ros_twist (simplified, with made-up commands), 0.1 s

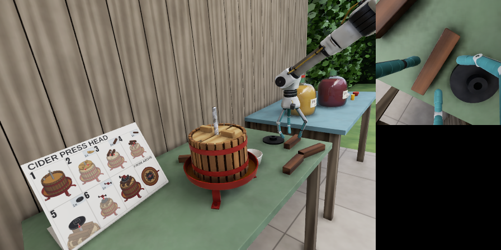R 358 -761 52, -2 1 -100, 94 -35 -2, 70, tips 0 -41 200, 36 21 200, -36 20 200. Base. Camera 314 338 493, 49 -82 -30, -87 -47 -14

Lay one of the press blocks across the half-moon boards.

twist: {linear: {x: -0.007, y: 0.001, z: -0.043}, angular: {x: 0.00, y: 0.00, z: 0.00}}
gripper: {position: 0.070}
thumb: {thumb_x: 0.000, thumb_y: 0.000, thumb_z: 0.000}
index: {index_x: 0.000, index_y: 0.000, index_z: 0.000}
middle: {middle_x: 0.000, middle_y: 0.000, middle_z: 0.000}
cmd_vel: {linear: {x: 0.000, y: 0.000}, angular: {z: 0.00}}
